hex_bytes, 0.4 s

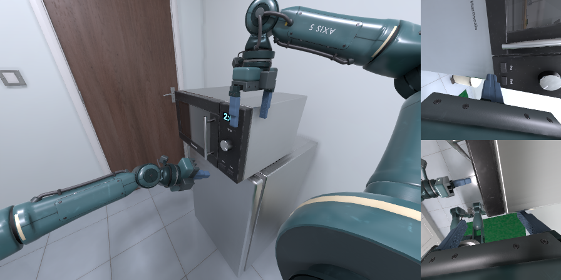R 108 115 368, 0 100 0, 81 0 58, 110. L -17 338 398, 73 43 53, 53 -85 -4, 0. Camera 1235, 0 45 90, 100 0 0

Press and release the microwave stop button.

8008008008008008000008108FDA33800800800FFF
